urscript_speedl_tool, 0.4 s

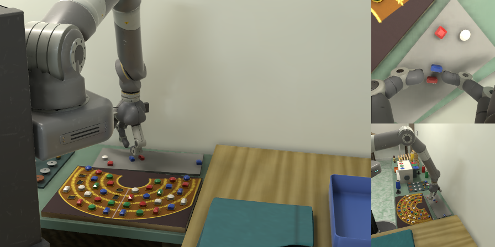R -166 835 1840, -3 100 4, -54 -5 84, 27, tips 0 -27 158, 30 122 159, 0 24 160, -30 124 157. Base. Camera 892, 1 37 93, 100 -2 0

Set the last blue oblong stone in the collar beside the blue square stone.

speedl(in_tool([-0.026, 0.021, 0.007, 0.02, -0.01, 0.00]), a=5)
rq_move(209)
set_thumb([0.000, 0.000, 0.000])
set_index([0.000, 0.000, 0.000])
set_middle([0.000, 0.000, 0.000])
set_ring([0.000, 0.000, 0.000])
set_base([0.000, 0.000, 0.000])
